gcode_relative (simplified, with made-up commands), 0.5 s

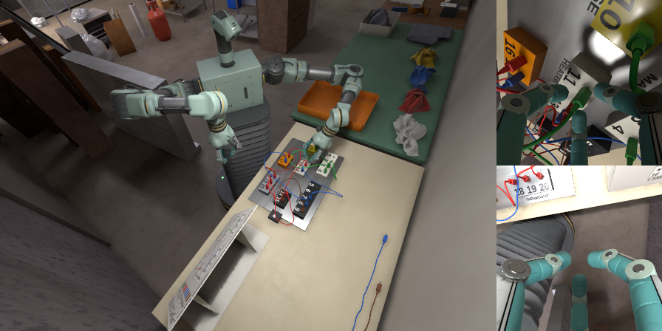R 437 -119 299, 0 0 -100, 0 -100 0, 23, tips 0 -19 146, 17 9 147, -17 10 147. L 398 269 67, 5 -47 -88, -18 86 -47, 31, tips 0 27 147, 19 -11 147, -19 -11 147. Base. Camera 990 -120 947, -59 8 -80, 27 96 -10

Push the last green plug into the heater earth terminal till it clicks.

T1 G91 G1 X0.0 Y0.0 Z0.0 A0.0 B0.0 C0.0 S22.7
T2 G91 G1 X1.5 Y-1.8 Z14.7 A18.5 B1.8 C-0.3 S26.5
T2 M100 (thumb) 0.0 -8.4 -1.4
